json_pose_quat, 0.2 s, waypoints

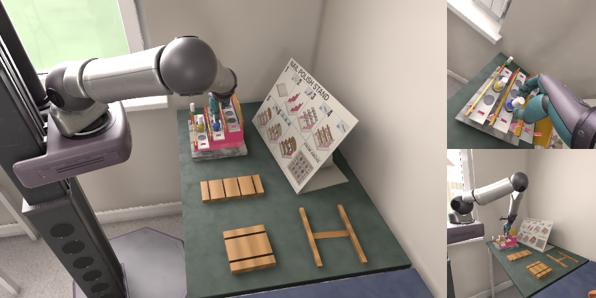R 454 119 905, 1 3 -100, 24 97 3, 28, tips 15 25 125, 24 67 126, 6 69 126, -10 40 66, -22 39 60. Base. Camera 156 -725 1544, 27 70 -67, 93 -38 -3
{"arm": {"position": [0.454, 0.119, 0.905], "rotation": [0.002, 0.120, 0.993, 0.015], "gripper": 0.028, "thumb": [0.015, 0.025, 0.125], "index": [0.024, 0.067, 0.126], "middle": [0.006, 0.069, 0.126], "ring": [-0.010, 0.040, 0.066], "little": [-0.022, 0.039, 0.060]}, "base": [0.000, 0.000, 0.000]}

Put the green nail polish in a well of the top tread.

{"arm": {"position": [0.454, 0.120, 0.927], "rotation": [-0.001, 0.123, 0.992, 0.010], "gripper": 0.027, "ring": [-0.010, 0.040, 0.065], "little": [-0.021, 0.039, 0.060]}, "base": [-0.001, 0.000, 0.000]}
